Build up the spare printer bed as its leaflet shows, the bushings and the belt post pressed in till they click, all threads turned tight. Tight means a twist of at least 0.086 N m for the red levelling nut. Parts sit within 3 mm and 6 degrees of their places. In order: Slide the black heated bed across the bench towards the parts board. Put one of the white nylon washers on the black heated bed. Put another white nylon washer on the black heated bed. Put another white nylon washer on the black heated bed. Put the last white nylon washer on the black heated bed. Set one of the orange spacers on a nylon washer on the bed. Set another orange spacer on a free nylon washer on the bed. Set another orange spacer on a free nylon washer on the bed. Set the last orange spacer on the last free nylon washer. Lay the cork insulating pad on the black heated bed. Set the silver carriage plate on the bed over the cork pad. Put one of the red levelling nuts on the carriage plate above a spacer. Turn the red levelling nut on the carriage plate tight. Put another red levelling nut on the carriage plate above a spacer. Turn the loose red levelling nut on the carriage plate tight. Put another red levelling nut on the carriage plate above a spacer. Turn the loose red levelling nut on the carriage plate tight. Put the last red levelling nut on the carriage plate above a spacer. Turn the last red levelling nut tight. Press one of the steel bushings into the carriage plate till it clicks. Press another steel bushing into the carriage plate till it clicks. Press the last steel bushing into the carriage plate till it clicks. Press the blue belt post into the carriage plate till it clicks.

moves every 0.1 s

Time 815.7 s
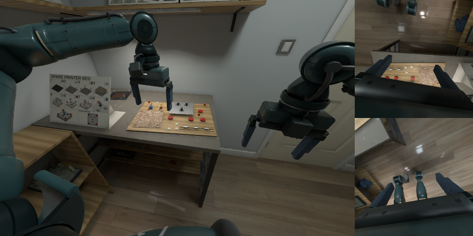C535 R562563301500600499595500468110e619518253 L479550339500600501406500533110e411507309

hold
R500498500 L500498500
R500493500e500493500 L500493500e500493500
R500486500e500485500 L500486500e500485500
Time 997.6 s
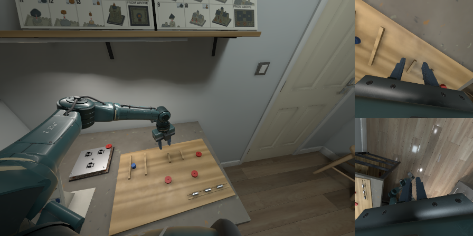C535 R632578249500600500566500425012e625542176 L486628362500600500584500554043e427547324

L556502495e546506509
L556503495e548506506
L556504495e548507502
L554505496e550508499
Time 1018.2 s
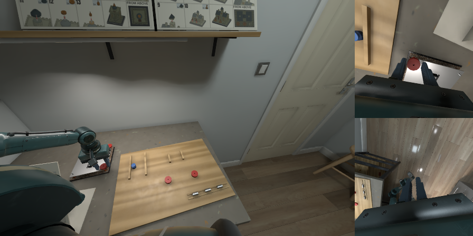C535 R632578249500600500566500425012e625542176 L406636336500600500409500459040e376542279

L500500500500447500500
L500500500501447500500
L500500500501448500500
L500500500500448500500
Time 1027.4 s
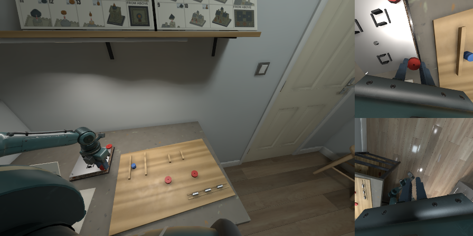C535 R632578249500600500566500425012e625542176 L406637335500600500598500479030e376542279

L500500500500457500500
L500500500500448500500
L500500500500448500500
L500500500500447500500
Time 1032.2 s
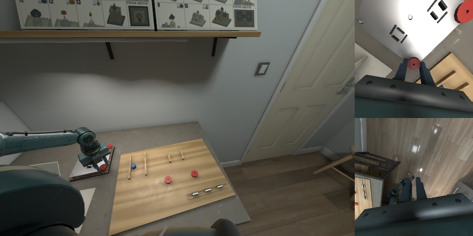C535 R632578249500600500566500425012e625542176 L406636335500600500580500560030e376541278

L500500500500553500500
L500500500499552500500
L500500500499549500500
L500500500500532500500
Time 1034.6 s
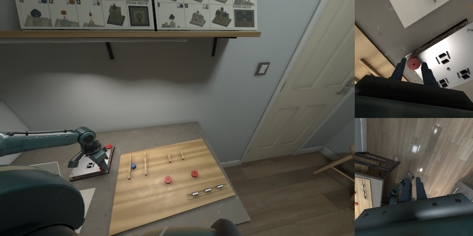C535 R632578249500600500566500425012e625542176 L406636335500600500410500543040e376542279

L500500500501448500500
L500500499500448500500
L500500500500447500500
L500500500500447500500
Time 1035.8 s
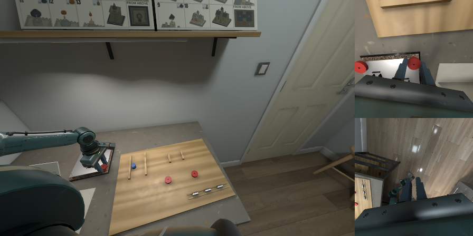C535 R632578249500600500566500425012e625542176 L406636335500600500488500401030e376541279

L500500500500549500500
L500500500500553500500
L500500500500553500500
L500500500500552500492
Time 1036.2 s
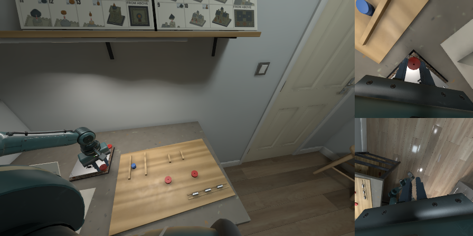C535 R632578249500600500566500425012e625542176 L406636335500600500422500437030e376541279

L500500500499552499500
L500500500499553499500
L500500500500553500500
L500500500500553500500
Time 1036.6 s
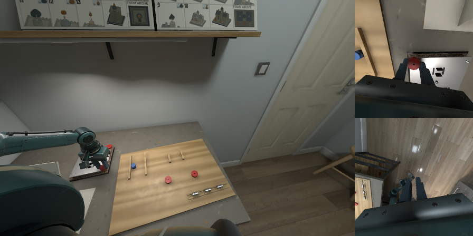C535 R632578249500600500566500425012e625542176 L406636335500600500400500509030e376541279

L500500500500553500500
L500500500500553500500
L500500500500552499500
L500500500499553499500
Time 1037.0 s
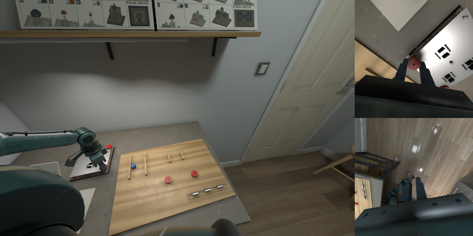C535 R632578249500600500566500425012e625542176 L406636335500600501435500576030e376541279

L500500500499553500500
L500500500499552500500
L500500500499552499500
L500500500499553499500
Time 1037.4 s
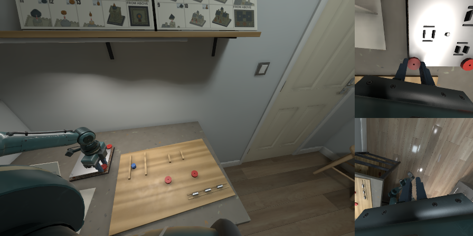C535 R632578249500600500566500425012e625542176 L406636335500600500506500600030e376541279

L500500500499553500500
L500500500500553500500
L500500500500553500500
L500500500499553500500
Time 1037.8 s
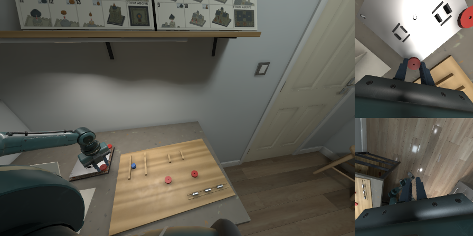C535 R632578249500600500566500425012e625542176 L406636335500600500574500567030e376541279

L500500500499552500500
L500500500499552499500
L500500500500553499500
L500500500500550500500
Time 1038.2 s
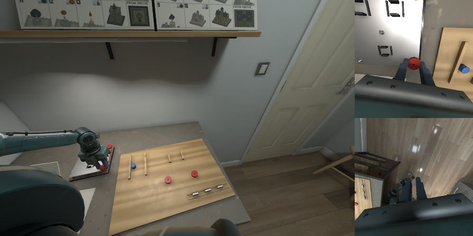C535 R632578249500600500566500425012e625542176 L406637335500600500600500497030e376541279

L500500500500531500500
L500500500500512500500
hold
hold
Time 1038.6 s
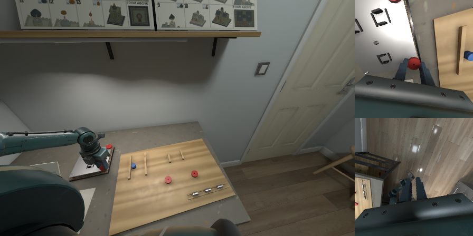C535 R632578249500600500566500425012e625542176 L406637335500600500598500478030e376541279

L500500500500479500510
L500500500500459500500
L500500500500450500500
L500500500500449500500
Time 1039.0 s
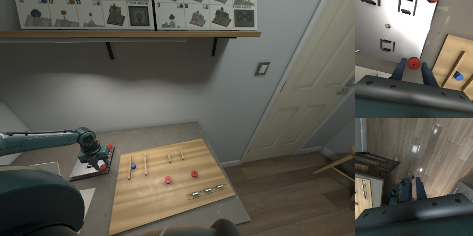C535 R632578249500600500566500425012e625542176 L406637335500600500594500535040e376541279

L500500500500449500500
L500499500500450501500
L500499500500449501500
L500500500500450500500
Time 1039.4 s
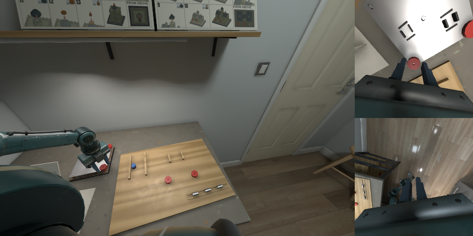C535 R632578249500600500566500425012e625542176 L406636335500600500546500589040e376541279

L500500500500449500500
L500500500500449501500
L500500500500450501500
L500500500500450500500
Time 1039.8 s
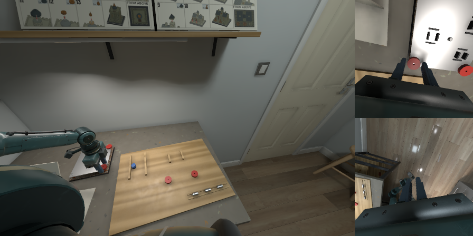C535 R632578249500600500566500425012e625542176 L406636335500600500474500596040e376541279

L500500500500450500500
L500500500500456501484
L500500500500490500500
L500500500500528500500
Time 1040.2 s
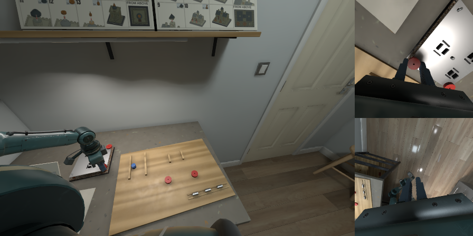C535 R632578249500600500566500425012e625542176 L406636335500600500442500582030e376541279

L500500500500547500500
L500500500500551500500
L500500500500551499492
L500500500500551499500
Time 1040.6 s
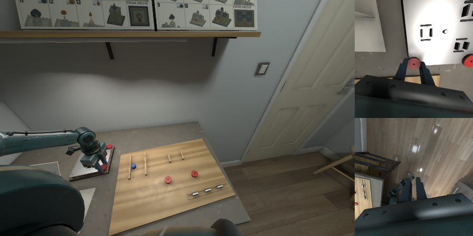C535 R632578249500600500566500425012e625542176 L406636335500600500513500599030e376541279

L500500500500551500500
L500500500500550500500
L500500500500551500500
L500500500500551500500
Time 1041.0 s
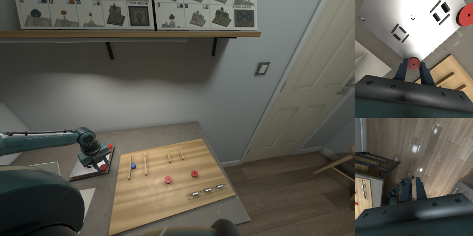C535 R632578249500600500566500425012e625542176 L406636335500600500577500564030e376541279

L500500500499551500500
L500500500499548500500
L500500500500537499500
L500500500500487500500
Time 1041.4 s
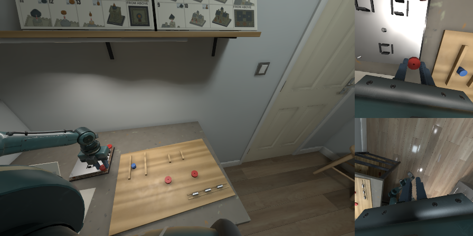C535 R632578249500600500566500425012e625542176 L406636335500600500599500514030e376541279

hold
hold
hold
hold
L500500500500512500500
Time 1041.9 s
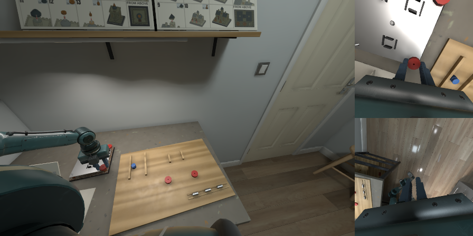C535 R632578249500600500566500425012e625542176 L406636335500600500593500536030e376541279

L500500500500522500500
L500500500500517500500
L500500500500507500500
hold
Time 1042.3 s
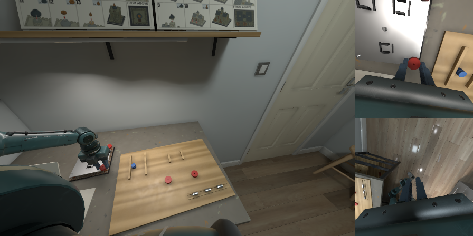C535 R632578249500600500566500425012e625542176 L406636335500600500599500516030e376541279

hold
L500500500500501500513
hold
hold
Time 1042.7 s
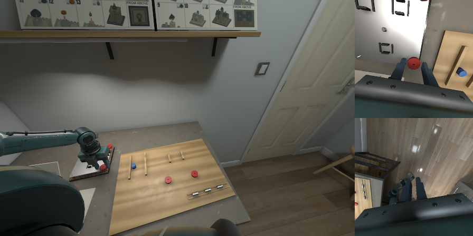C535 R632578249500600500566500425012e625542176 L406636335500600500599500515043e376541279

hold
hold
hold
L500485500
L501468500
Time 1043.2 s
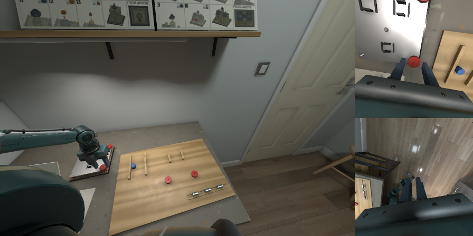C535 R632578249500600500566500425012e626542176 L406632335500600500599500515043e376539278

L502454500
L505447500500499500500
L511447498499493500500
L519449497499488499500
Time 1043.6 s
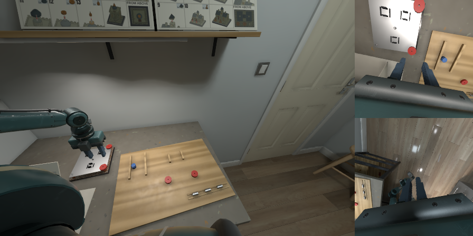C535 R632578249500600500566500425012e625542176 L409610334499600500598500521043e376526275

L527454496500484499500
L533457495500481500500
L539462494499480500500
L542467495499482500500
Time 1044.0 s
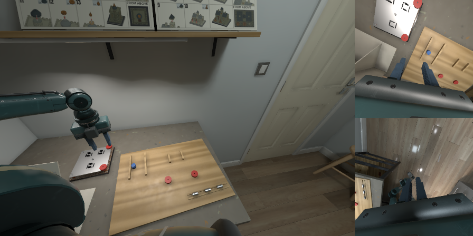C535 R632578249500600500566500425012e625542176 L424592332500600500589500546043e376524274

L535477496499486500500
L525487497500489500500
L521492498500490500500
L522492498500491500500
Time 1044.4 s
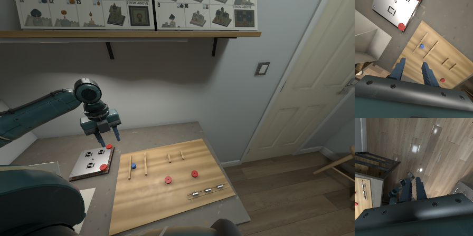C535 R632578249500600500566500425012e626542176 L435586331500600500580500561043e379551283

L528491498499490500500
L538491497499487500500e527520534
L548493497500484500500e528505537
L553497497500482500500e532499538
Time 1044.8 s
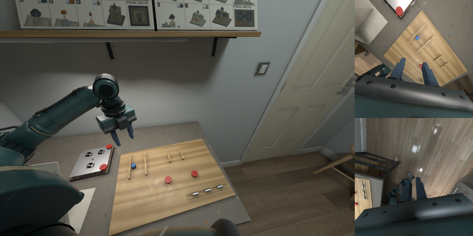C535 R632578249500600500566500425012e625542176 L452583330499600500566500575043e390560297

L555503498500481500500e536499537
L555508498500480500500e537499534
L555512498500480499500e535496529
L553516499500481499500e536492526
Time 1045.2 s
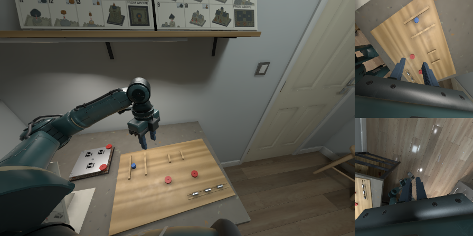C535 R632578249500600500566500425012e625542176 L475586329500600500542501591043e405559311

L552520499501481500500e537490524
L551523500501480500500e536491521
L550525500500480499500e538492518
L550527500500480499500e541503514
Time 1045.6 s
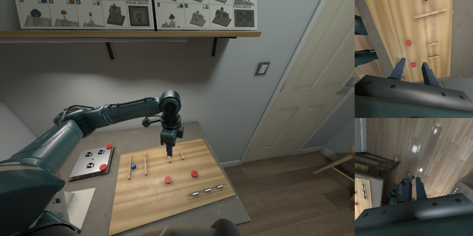C535 R632578249500600500566500425012e625542176 L494595329499600500518500598043e422555321

L549529500500480499500e543511510
L548531500500480499500
L545534501500481499500
L538538501500484499500
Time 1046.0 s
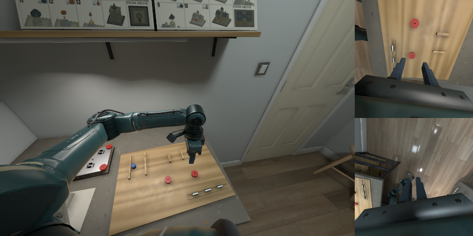C535 R632578249500600500566500425012e625542176 L516609329499600500487500599043e440560324

L529543500500487499500
L517548500
L506546500
L500537500e499521491
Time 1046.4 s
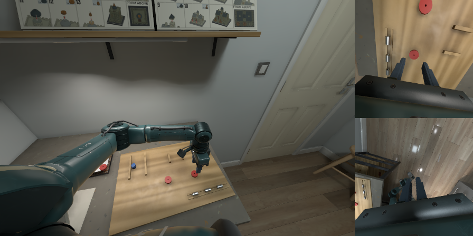C535 R632578249500600500566500425012e625542176 L523628329499600500478500598043e448569322

L499524499
L499511499
hold
hold
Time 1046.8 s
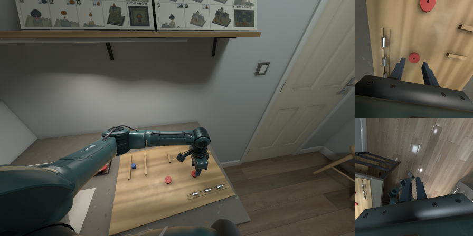C535 R632579249500600500566500425012e625542176 L522632329500600500478500598043e448573320

hold
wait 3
L500511501
L500522502
L500524501
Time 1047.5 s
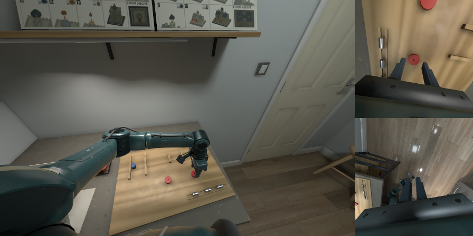C535 R632579249500600500566500425012e625542176 L522637330500600499478501598043e448575319

L500519500501500500500
L500510500
hold
hold
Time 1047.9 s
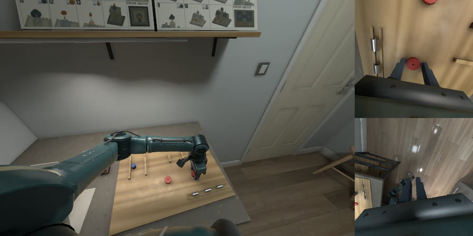C535 R632579249500600500566500425012e625542176 L522642330500600500478500598043e449577318

hold
L500499500500500500481
hold
hold
hold
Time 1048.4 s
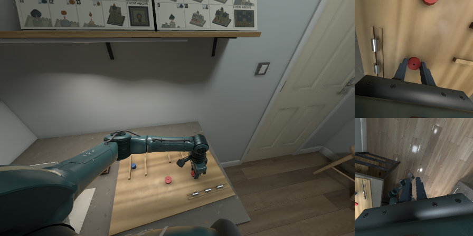C535 R632579249500600500566500425012e625542176 L522642330500600500478500598032e449577318

hold
hold
L500500499500500500490
hold
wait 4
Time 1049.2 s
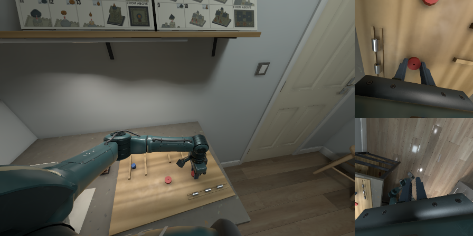C535 R632579249500600500566500425012e625542176 L522642330500600500478500598031e449577318

L500486501
L498472502
L487465510500498500500
L474467518499496500500
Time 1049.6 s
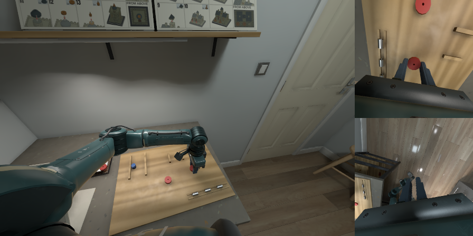C535 R632579249500600500566500425012e625542176 L519630332500600501476499597031e446574320

L465472523499495500500
L460477526500494500500
L457481526500492500500
L456483526500490500500e464485497
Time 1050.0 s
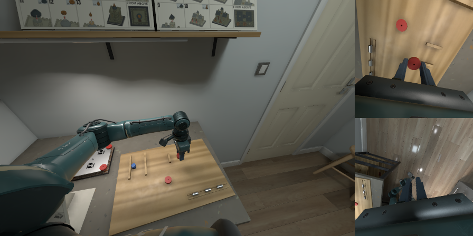C535 R632579249500600500566500425012e625542176 L501621343500600500466500594031e431568320

L454485525500489500500e466484496
L454486524500487501500
L452488523500485501500
L451490521500484500500
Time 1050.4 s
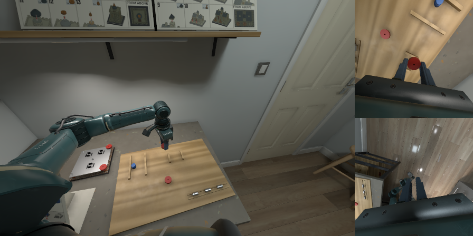C535 R632578249500600500566500425012e625542176 L481615353500600500448500586031e417562317

L450494519500483500500
L449495518500482500500
L452498515500482500500
L455500513500482501500
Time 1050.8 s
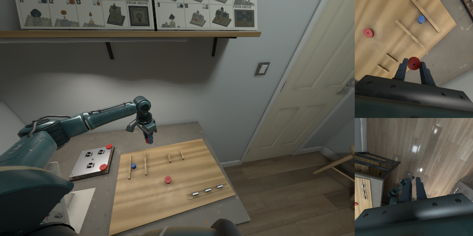C535 R632578249500600500566500425012e625542176 L460613360501600500428500569031e405559311

L457502511500482501500
L457503510500482501500
L459504508500482500500
L460505507500482500500
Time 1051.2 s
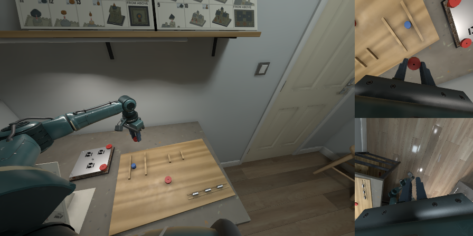C535 R632578249500600500566500425012e625542176 L442615364500600500412500548031e397557305

L461507506500481500500e485493487
L464508505500481500500
L465508504501482501500
L465510502500482501500
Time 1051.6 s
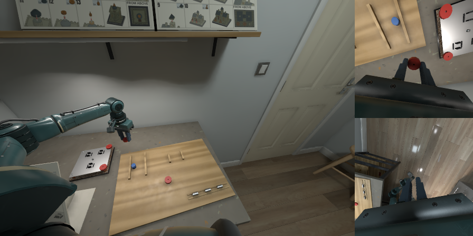C535 R632579249500600500566500425012e625542176 L427618366500600500402500522031e392555301

L465510502500482500500
L467511501500482500500
L469512501501482500500
L470513500500482500500
